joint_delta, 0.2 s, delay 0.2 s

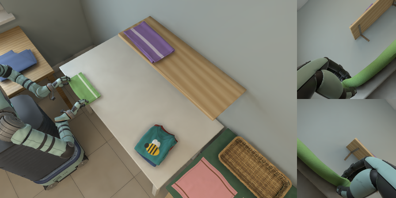R joints 33 40 -81 105 -38 -96 141, 451 -113 10, 84 7 -54, 54 1 84, 12, tips 13 28 103, 18 52 105, 3 54 105. L joints 19 38 -65 106 -54 -78 132, 447 130 10, 84 -7 -54, -54 0 -84, 12, tips 13 -28 103, 17 -52 105, 4 -55 105. Torso joints 231. Base. Camera 330 -950 1276, 33 40 -86, 77 -63 0

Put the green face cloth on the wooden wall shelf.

R501501502504502502499488t501510497i499492498m500496499 L501501501502502501497488t501490497i500508498m500504499 B500500500
